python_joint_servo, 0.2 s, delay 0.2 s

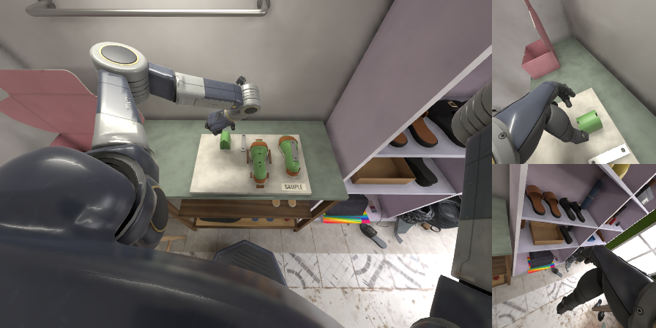R joints 3 112 72 124 -79 -107 -101, 283 -442 328, 9 4 -100, 92 -38 7, 96, tips 15 -12 123, 21 106 124, 4 106 125, -13 107 122, -28 104 102. L joints 37 95 -112 86 -109 99 -12, 514 319 147, 28 11 -95, 38 -93 0, 68, tips 15 0 125, 22 -95 126, 5 -72 119, -10 -40 66, -21 -39 60. Torso joints 621. Base. Head 23 57. Camera 98 28 648, 49 21 -84, 40 -92 0
right.servo_j([0.057, 1.953, 1.261, 2.167, -1.377, -1.859, -1.763])
right.gripper.move(0.096)
right.move_thumb(0.015, -0.012, 0.123)
right.move_index(0.021, 0.106, 0.124)
right.move_middle(0.004, 0.106, 0.125)
right.move_ring(-0.013, 0.107, 0.122)
right.move_little(-0.028, 0.104, 0.102)
left.servo_j([0.637, 1.663, -1.961, 1.502, -1.901, 1.728, -0.202])
left.gripper.move(0.068)
left.move_thumb(0.015, 0.000, 0.125)
left.move_index(0.022, -0.095, 0.126)
left.move_middle(0.005, -0.072, 0.119)
left.move_ring(-0.010, -0.040, 0.066)
left.move_little(-0.021, -0.039, 0.060)
torso.move(0.621)
base.move(0.000, 0.000, 0.000)
head.move(0.407, 1.003)

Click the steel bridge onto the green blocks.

left.gripper.move(0.072)
left.move_thumb(0.015, 0.012, 0.123)
left.move_index(0.016, -0.105, 0.123)
left.move_middle(0.006, -0.043, 0.076)
left.move_ring(-0.010, -0.040, 0.065)
head.move(0.406, 1.002)
